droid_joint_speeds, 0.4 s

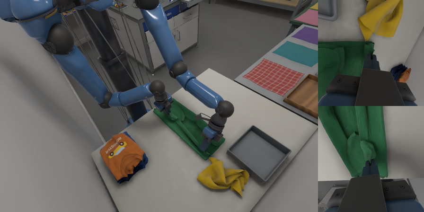R joints -44 0 113 6 -107 46, 327 54 60, 0 13 -99, 0 -99 -13, 5. L joints -5 28 65 34 -86 6, 615 44 48, 7 -56 -82, 0 -82 57, 4. Torso joints 691. Base. Camera 790 -222 796, -56 28 -78, 61 78 -16

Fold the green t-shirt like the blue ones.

[0.28, -0.15, 0.38, 0.21, -0.11, -0.19, 0.94, -0.19, 0.04, 0.17, -0.32, -0.15, 0.27, 0.94, 0.000, 0.000, 0.000, 0.000]
